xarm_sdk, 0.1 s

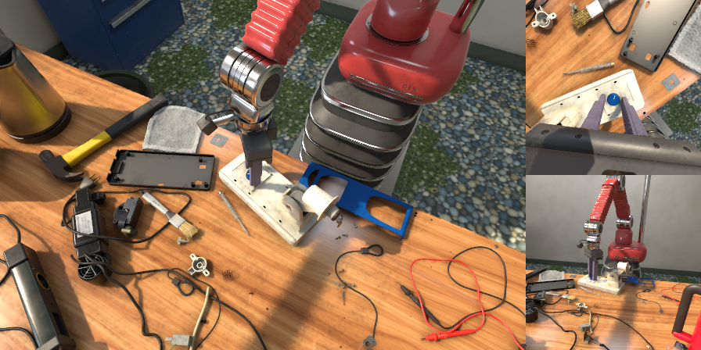R 607 -156 43, 0 -1 -100, -76 -65 0, 37. Camera 950 38 647, -48 -24 -84, -46 89 1
arm.set_servo_cartesian([607.2, -155.9, 43.3, 179.8, -0.5, -49.1])
arm.set_gripper_position(245)

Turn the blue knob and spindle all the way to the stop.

arm.set_servo_cartesian([607.1, -155.8, 43.2, 179.9, -0.5, -49.2])
arm.set_gripper_position(265)
